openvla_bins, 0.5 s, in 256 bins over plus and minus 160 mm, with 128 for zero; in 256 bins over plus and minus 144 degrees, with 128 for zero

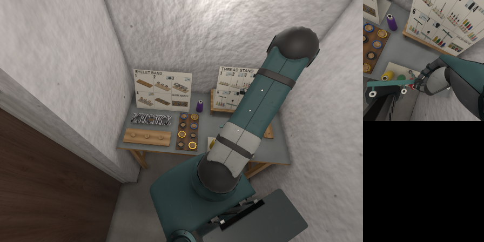R 343 -17 901, -27 87 40, 36 -30 89, 11, tips 16 34 124, 22 60 125, 4 60 125. Base. Camera 1073, 0 -52 -86

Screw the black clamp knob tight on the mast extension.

132 133 125 128 157 177 0 128 128 128 128 128 128 128 128 128 128 128 128
